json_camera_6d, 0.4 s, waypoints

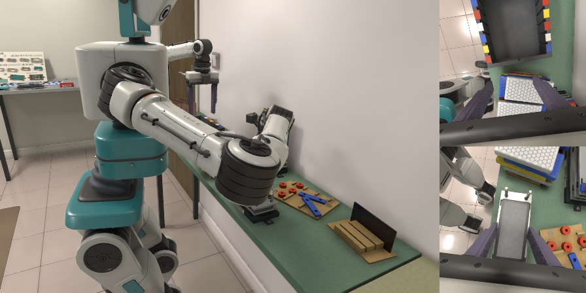R 89 112 888, -21 68 70, 90 -14 41, 69. L -74 -149 1237, -3 93 37, 90 -14 42, 91. Base. Camera 500, 2 -93 -37
{"right": {"position": [0.089, 0.112, 0.888], "rotation": [-0.374, -0.716, 0.590, 0.904, -0.138, 0.405], "gripper": 0.069}, "left": {"position": [-0.074, -0.149, 1.237], "rotation": [-0.444, -0.344, 0.827, 0.896, -0.142, 0.421], "gripper": 0.091}, "base": [0.000, 0.000, 0.000]}

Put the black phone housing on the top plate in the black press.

{"right": {"position": [0.091, 0.116, 0.884], "rotation": [-0.369, -0.729, 0.576, 0.904, -0.137, 0.405], "gripper": 0.065}, "left": {"position": [-0.074, -0.149, 1.237], "rotation": [-0.445, -0.343, 0.827, 0.895, -0.144, 0.422], "gripper": 0.091}, "base": [0.000, 0.000, 0.000]}
